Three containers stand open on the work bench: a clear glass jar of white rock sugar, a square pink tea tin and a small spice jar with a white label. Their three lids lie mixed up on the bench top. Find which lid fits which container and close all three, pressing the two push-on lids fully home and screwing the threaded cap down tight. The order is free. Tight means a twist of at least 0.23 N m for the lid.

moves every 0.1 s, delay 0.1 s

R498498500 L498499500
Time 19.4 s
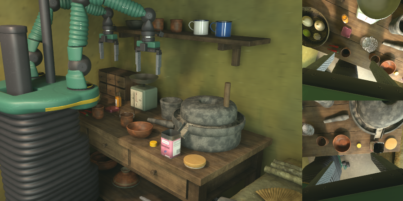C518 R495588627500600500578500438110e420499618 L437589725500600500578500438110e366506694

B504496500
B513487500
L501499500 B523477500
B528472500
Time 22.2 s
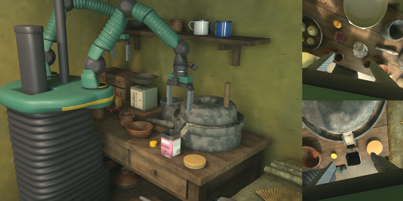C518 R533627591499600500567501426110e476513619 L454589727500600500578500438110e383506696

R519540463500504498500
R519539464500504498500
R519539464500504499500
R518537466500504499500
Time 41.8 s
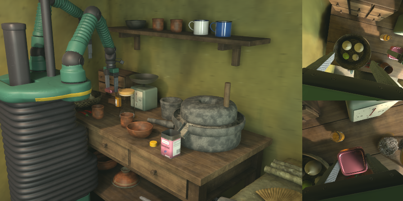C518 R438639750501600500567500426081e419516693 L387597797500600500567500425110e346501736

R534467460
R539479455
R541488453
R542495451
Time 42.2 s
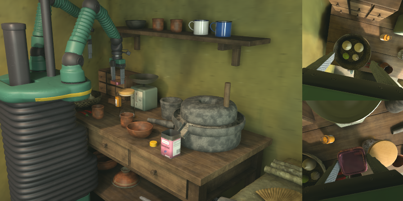C518 R452627734500600500567500426081e421509680 L387597797500600500567500425110e346501736

R541500451
R540503450
R538503450
R536503448
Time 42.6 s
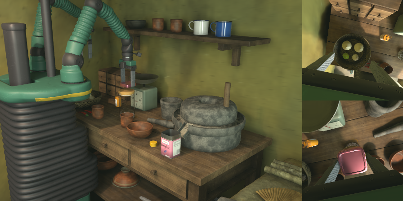C518 R469627713500600500567500426081e427508672 L387597797500600500567500425110e346501736

R535503447
R532503445
R530503444
R528503444500500500500
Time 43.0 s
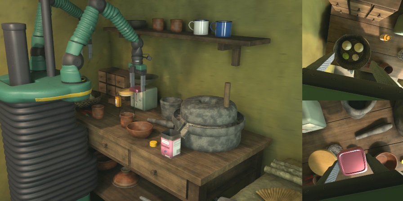C518 R483629691500600500567500426081e432508665 L388597797500600500567500425110e346501736

R526503443
R524503442
R522503442
R521502441
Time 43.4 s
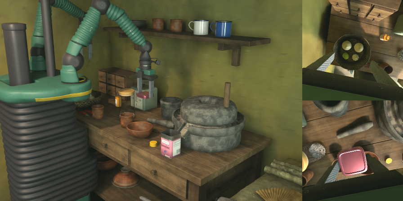C518 R494631667500600501567501426081e439510656 L388597796500600500567500425110e346501736

R519503440
R518502440
R518502440
R518502441
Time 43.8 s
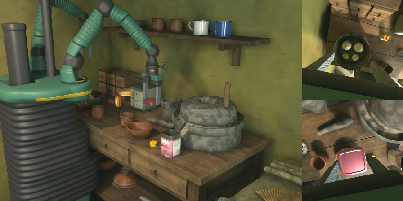C518 R502633641500600501567501426081e445513647 L388597796500600500567500425110e346501736

R517503442
R516502447
R513501456
R508500470
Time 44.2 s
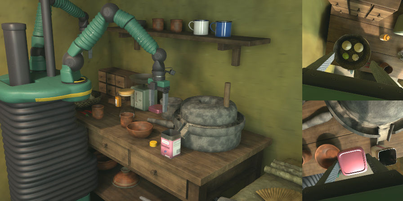C518 R510635618500600501567501426081e451519637 L388597796500600500567500425110e346501736

R502499487
R499498498
hold
hold
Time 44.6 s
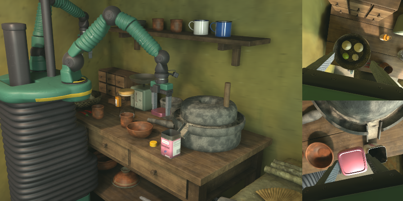C518 R511635612500600500567500426081e452520635 L388597796500600500567500425110e347501736

hold
hold
R498498501
hold
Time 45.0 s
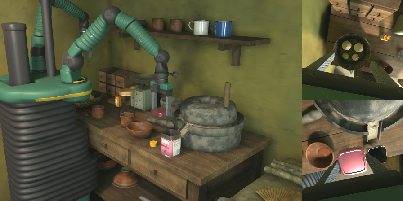C518 R511635612500600500567500426081e452520635 L388597796500600500567500425110e347501736

hold
R498498500
hold
R500499497
R506503485498501500500
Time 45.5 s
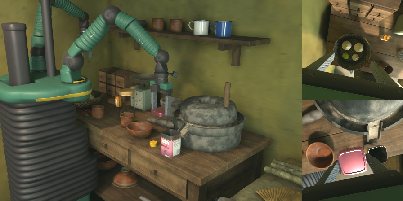C518 R511635612500600500567500426081e452520635 L388597796500600500567500425110e347501736

R513508471496501500500
R519511461495500500500
R521513458494500500500
R518515463495500499500
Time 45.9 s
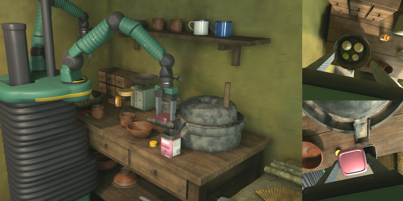C518 R518640598499600494567496426081e459530630 L388597796500600500567500425110e347501736

R512516472496500499500
R506516485497500499500
R501515496
R499511500
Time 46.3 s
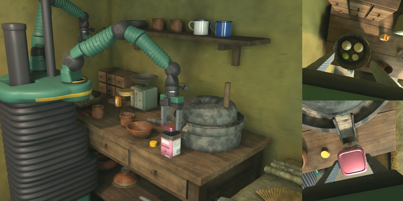C518 R522648590499599490567493426081e464537627 L388597796500600500567500425110e347501736

R499507500
R499502499
R499499497
R498498496
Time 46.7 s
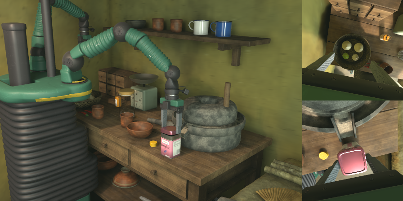C518 R522650589499599490567493426081e464539627 L388597796500600500567500425110e347501736

R498499497501500500500
R498500498503500500500
R498501499505500499500
R499502500506500499500
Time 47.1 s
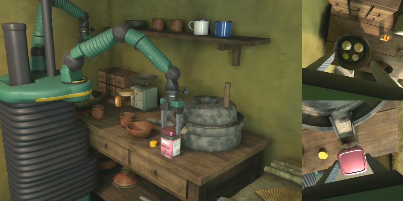C518 R522651588500600494567496426081e464540624 L388597796500600500567500425110e347501736

R499502501506500499500
R499500501504500500500
R499498500502500500500
R499498500
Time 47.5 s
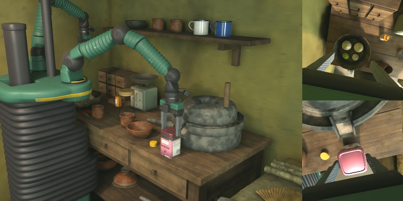C518 R522652589500600500567500426081e464541621 L388597796500600500567500425110e347501736

hold
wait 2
R498502500
R498506500500500500512
R499505500
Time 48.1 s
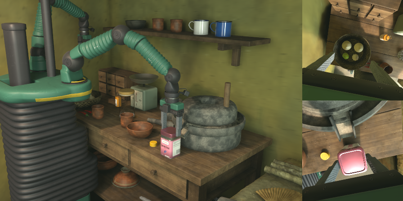C518 R522653589500600500567500426081e464542620 L388597796500600500567500425110e347501736

R499501500
hold
R498496500
R498488500
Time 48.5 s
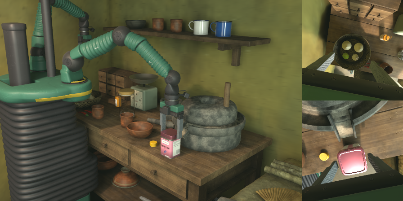C518 R522654589500600500567500426093e464542620 L388597796500600500567500425110e347501736

R498481500
R499484500
hold
hold
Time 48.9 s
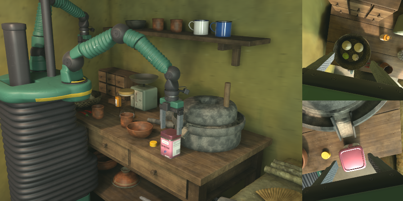C518 R522649589500600500567500426093e463540621 L388597796500600500567500425110e347501736

R499499500500500500461
hold
hold
L498499500
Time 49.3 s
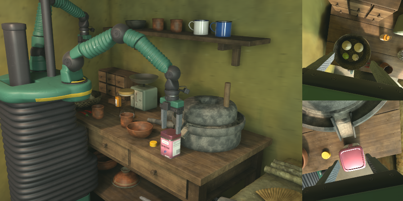C518 R522649588500600500567500426066e463540621 L388597796500600500567500425110e347501736

hold
hold
R498499500
R498502500
R499504500
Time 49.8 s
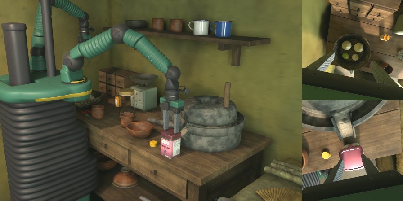C518 R522649588500600500567500426054e463540621 L388597796500600500567500425110e347501736

R499503500
hold
hold
R499504500
R499508500
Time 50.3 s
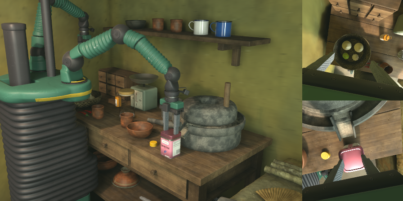C518 R522650588500600500567500426054e463541620 L388597796500600500567500425110e347501736

R499512500
R499515500
R499515500
hold
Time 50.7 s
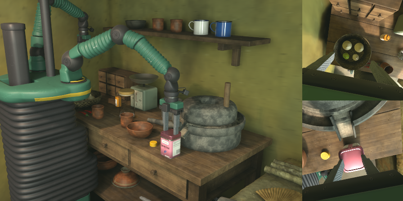C518 R522651588501600500567499426054e464542620 L387597797500600500567500425110e347501736

hold
R499505500
R498494501500499501500
R495482506500496501500
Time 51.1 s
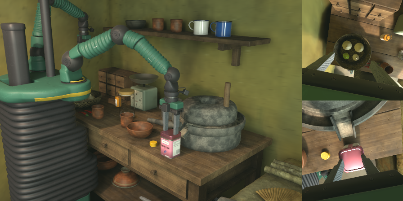C518 R521650589500600500567500426054e463541621 L388597796500600500567500425110e347501736

R489472513500492500503
R478476526500485499500
R469486537500478500504
R465496543500473500500
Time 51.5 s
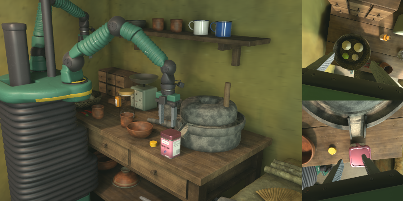C518 R514643598500600500581500441058e456528626 L388597796500600500567500425110e347501736

R466504543500472500503
R471515536501474501500
R479525525501478501500
R489531513500484501500
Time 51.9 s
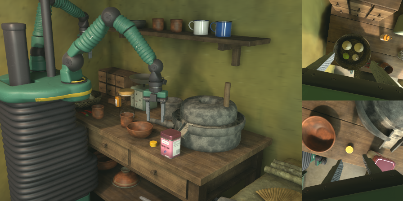C518 R503649614500600500597500475061e452522629 L387597797500600500567500425110e347501736

R496530504500490501500
R499519501501495500500
R499506500501499499503
R498498500500500499500
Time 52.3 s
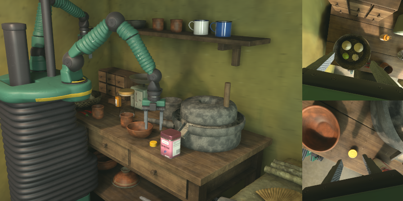C518 R502658615500600500599500485062e456527627 L388597796500600500567500425110e347501736

hold
hold
hold
hold
R499516499
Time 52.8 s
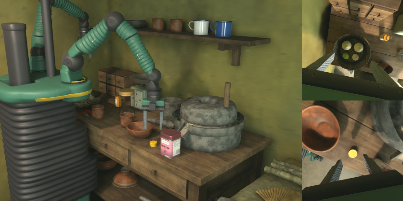C518 R502657615500600500599500485064e456527627 L388597796500600500567500425110e347501736

R499533500
R499539500
R500535500500500500500
R499528500
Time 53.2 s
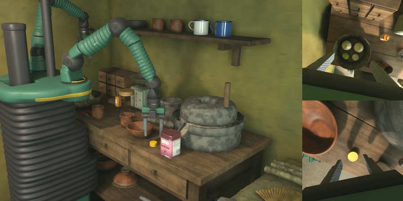C518 R502671615499600500599501485064e463537625 L388597796500600500567500425110e347501736

R498521500
R499511500
hold
hold
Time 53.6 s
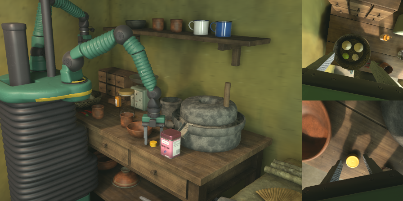C518 R502679615499600500599501485064e465542624 L388597796500600500567500425110e346501736

hold
hold
R498498500500500500460
R498498500500500500460
R499498500500500500460
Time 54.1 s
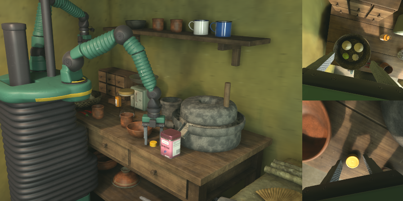C518 R502679615500600500599500485055e465542624 L388597796500600500567500425110e346501736

R499498500500500500460
R499499500500500500490
R499499500500500500490
R499498500500500500490 L500500500500499500500
L505508498499494501500
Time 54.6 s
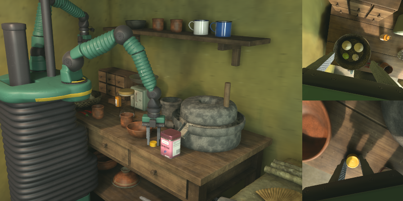C518 R502679615499600500599501485038e465542624 L388597796500600500567500425110e347501736

R499495500 L512517496498487502492
R499479501 L518527495497481502500
R499459501 L523533494496477502484
R497445504500499500500 L526538493494473503500
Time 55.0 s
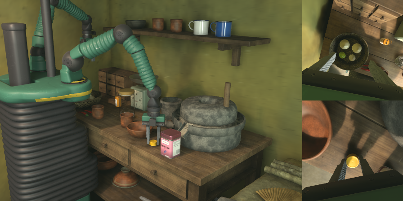C518 R502673615500600500599500485038e462536625 L394606794497600496581500441096e355504742

R493441511500497500500 L529540492492471503491
R487447525500493500500 L530541491490471503500
R480457539500488501500 L530539490487471502492
R476467549500485501500 L529537490483473501500
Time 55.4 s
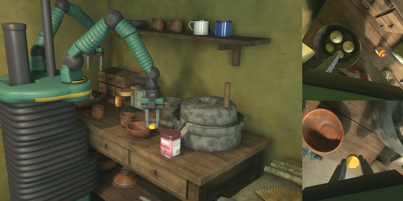C518 R499651622501600499600499492038e450519633 L407623790495598482598501479078e371516753

R473473554500484501500 L528534490480474499500
R472477556501484501500 L527531490479476497500
R472480556501483501500 L526528490478477495500
R472483556501483501500 L526526491477478493500
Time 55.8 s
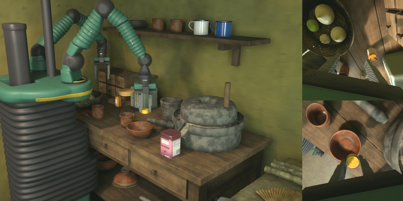C518 R489641644500600499599500515038e439510643 L419638786507589454599501516076e378532768

R472485556500483501500 L526524492476479491500
R472486557500483501500 L525523493477480489500
R471487558501482501500 L524521494479480488500
R471487557501482500500 L521517496482482488500
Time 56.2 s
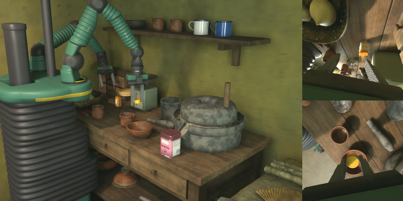C518 R478635668500600499592501539038e431505652 L430649782532567433590501544076e376551782

R472488557501483500500 L518514497485485488500
R472489557501483501500 L514510498489488490500
R473490557501483501500 L511507499493491492500
R473490557501483501500 L506503499496495495500
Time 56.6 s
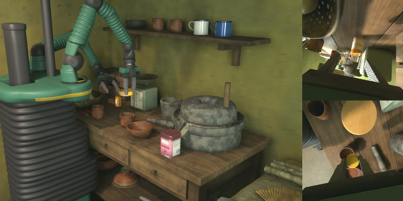C518 R467630693500600499579501561038e427504659 L437655781554547430579501561076e372563788

R473489557501483500500 L501500499499498498500
R473489556501483500500
R472490556501483500500
R473491556501482501500
